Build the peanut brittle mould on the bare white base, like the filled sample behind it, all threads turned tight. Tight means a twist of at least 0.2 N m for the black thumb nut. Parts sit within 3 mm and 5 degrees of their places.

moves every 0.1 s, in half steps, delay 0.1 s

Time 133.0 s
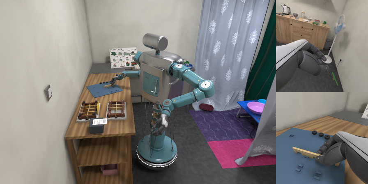C528 R409746766444577469452500588003t515537624i521554626m504555625e515696733 L514701488424557469462500593013t515467624i521439625m504439625e606645529

R504432466500480500500
R507438448500472500500i500491496
R508454434500464500500t501512496
R510472428500462500500
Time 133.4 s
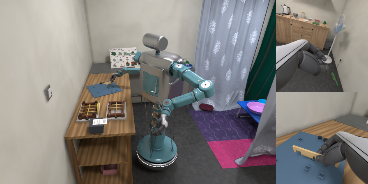C528 R411733760448577463442500581001t515538624i521555625m504555625e520690738 L514701488424557469462500593013t515467624i521439625m504439625e606645529

R509484430500462500500e510454533
R509492430498462500500e504476517
R507496430498460500500e500498502
R507498430498460500500e496514491
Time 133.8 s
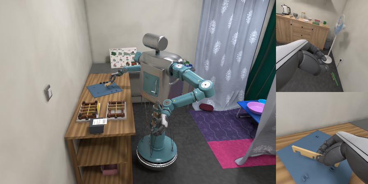C528 R413729746458577452424500565001t515538624i522554625m504555625e523682744 L514701488424557469462500593013t515467624i521439625m504439625e606645529

R507500430500460502500e493510496
R509500430500462502500e488500505
R507500430500462500500
R508500428500460500500
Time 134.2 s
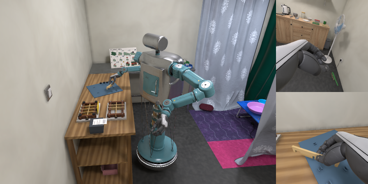C528 R415729729475577441408500539001t515538624i522554625m504555625e521683744 L514701488424557469462500593013t515467624i521439625m504439625e606645529

R508500428500460500500
R508500428498462500500
R508500428499462498500
R508500428500462500500i498492497m501494497
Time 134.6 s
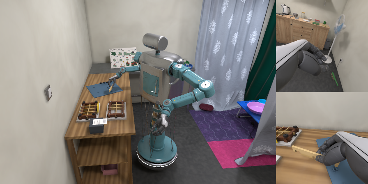C528 R418729714492577436401500512001t515538624i522554625m504555625e517683746 L514701488424557469462500593013t515467624i521439625m504439625e606645529

R508500428500462500500
R508498428500462500500
R508498428500462500500
R508500428498462500500
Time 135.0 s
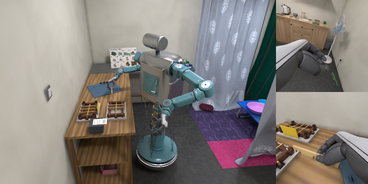C528 R420729701508577437401500488001t515538624i521555625m505554625e509683748 L514701488424557469462500593013t515467624i521439625m504439625e606645529

R508500426498462500500
R506500425500462500500
R506500425500460500500
R508500426500462500500
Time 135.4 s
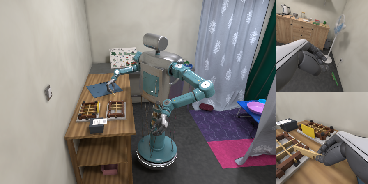C528 R422729684527577442409500458001t515538624i520555625m505554625e497685748 L514701488424557469462500593013t515467624i521439625m504439625e606645529

R508500426500462500500
R508500426500462500500
R508498426500462500500
R509500424500462500500
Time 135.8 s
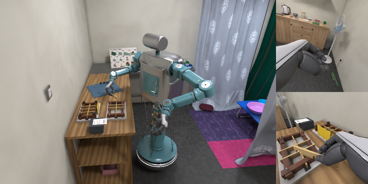C528 R425729669542577452424500434001t515538624i520555625m505554625e483687746 L514701488424557469462500593013t515467624i521439625m504439625e606645529

R509500424500462500500
R508498426500462500500
R508498426500462500500
R509500424498462500500
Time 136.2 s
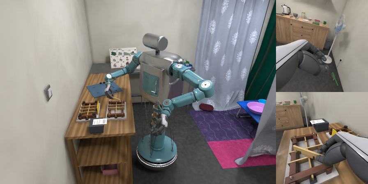C528 R427729654554577465445501416001t515538624i520555625m505554625e467688738 L514701488424557469462500593013t515467624i521439625m504439625e606645529

R509500424498462500500
R511498422500464500500
R511500422500464500500
R511502422500462500500
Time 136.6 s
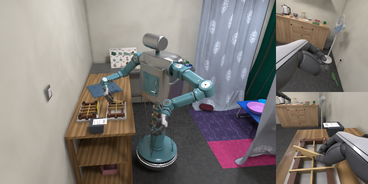C528 R430729639562576481470501405001t515538624i520555625m505554625e454692723 L514701488424557469462500593013t515467624i521439625m504439625e606645529

R511504424500462500500
R509508430500466502500
R508514442498472501500
R506518458498480500500
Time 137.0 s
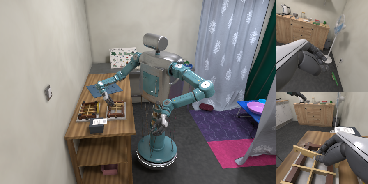C528 R432730625565576496493501400001t515538624i520555625m505554625e445694703 L514701488424557469462500593013t515467624i521439625m504439625e606645529

R502520474500488500500
R501514488
hold
hold
